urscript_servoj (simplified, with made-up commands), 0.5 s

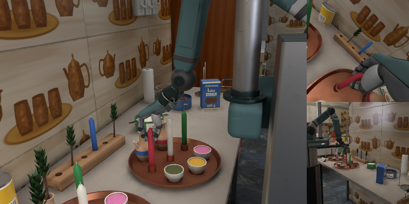R joints -82 41 129 -27 0, 112 461 134, 0 0 -100, 14 99 0, 12, tips 14 33 124, 24 59 125, 7 59 125. Torso joints 872. Base. Camera -639 168 529, 89 33 -32, 33 -94 -5
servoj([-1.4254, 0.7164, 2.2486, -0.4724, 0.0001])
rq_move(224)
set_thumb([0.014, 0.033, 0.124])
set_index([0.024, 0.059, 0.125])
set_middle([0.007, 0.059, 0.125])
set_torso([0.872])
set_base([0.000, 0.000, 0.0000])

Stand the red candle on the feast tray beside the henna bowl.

servoj([-1.4255, 0.7110, 2.2484, -0.4619, 0.0004])
rq_move(199)
set_thumb([0.014, 0.026, 0.124])
set_index([0.024, 0.065, 0.125])
set_middle([0.007, 0.064, 0.126])
set_base([0.000, 0.000, 0.0006])
